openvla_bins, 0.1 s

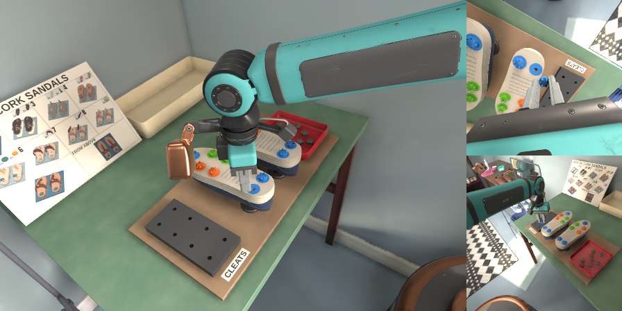R 24 52 622, 10 74 67, 4 67 -74, 19. Camera 610, -10 -73 -67

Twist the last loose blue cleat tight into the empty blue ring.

130 129 131 128 128 128 0
